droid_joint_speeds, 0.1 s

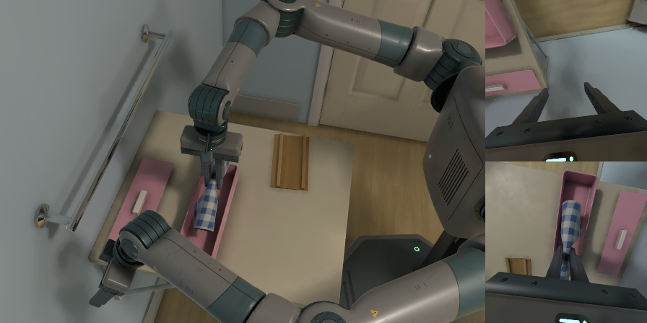R joints 103 18 -99 86 -77 86 -10, 646 -49 111, 0 0 -100, 97 -24 0, 17. L joints 92 27 -89 65 78 -67 27, 873 188 94, 46 -12 -88, 24 97 0, 92. Torso joints 583. Base. Camera 616 648 1057, -3 -62 -78, -100 4 2

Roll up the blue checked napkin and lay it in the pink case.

[-0.02, -0.21, 0.01, -0.21, 0.01, 0.01, 0.01, 0.91, 0.00, 0.00, 0.00, 0.00, 0.00, 0.00, 0.00, 0.28, 0.000, 0.000, 0.000, 0.00]
